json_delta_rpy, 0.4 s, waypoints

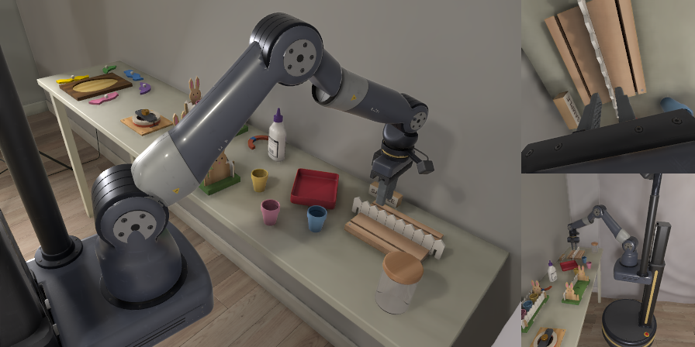R 625 -124 936, 1 0 -100, -99 -15 -1, 24. Base. Camera -64 -529 1501, 50 66 -56, 81 -59 2

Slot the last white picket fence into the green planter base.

{"arm": {"position": {"x": 5.4, "y": -43.7, "z": -46.7}, "rotation": {"roll": 0.0, "pitch": 0.0, "yaw": -0.1}}}
